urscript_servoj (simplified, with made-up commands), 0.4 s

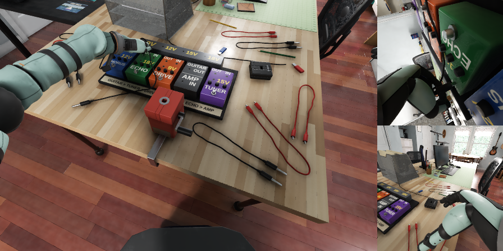R joints 97 131 -80 124 -67 44 -154, 441 -374 270, 18 62 -76, 96 -27 0, 81, tips 13 -10 103, 18 89 104, 3 90 105. L joints 83 43 -67 49 138 -30 -115, 793 154 89, 85 -3 -52, 4 100 0, 1, tips 15 -28 89, 15 -47 92, 5 -38 55. Torso joints 164. Base. Head -1 44. Camera 193 -4 473, 54 -2 -84, -2 -100 0
right: servoj([1.6994, 2.2908, -1.3913, 2.1654, -1.1723, 0.7658, -2.6819])
right: rq_move(0)
right: set_thumb([0.013, -0.010, 0.103])
right: set_index([0.018, 0.089, 0.104])
right: set_middle([0.003, 0.090, 0.105])
left: servoj([1.4545, 0.7469, -1.1702, 0.8622, 2.4030, -0.5197, -2.0115])
left: rq_move(251)
left: set_thumb([0.015, -0.028, 0.089])
left: set_index([0.015, -0.047, 0.092])
left: set_middle([0.005, -0.038, 0.055])
set_torso([0.164])
set_base([0.000, 0.000, 0.0000])
set_head([-0.0236, 0.7688])

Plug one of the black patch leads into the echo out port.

right: servoj([1.6958, 2.2821, -1.3867, 2.1619, -1.1793, 0.7657, -2.6727])
left: servoj([1.4275, 0.7165, -1.1350, 0.8176, 2.4093, -0.5380, -2.0553])
left: rq_move(255)
left: set_thumb([0.018, -0.052, 0.074])
left: set_index([0.022, -0.023, 0.071])
left: set_middle([0.005, -0.038, 0.053])
set_base([0.000, 0.000, 0.0003])
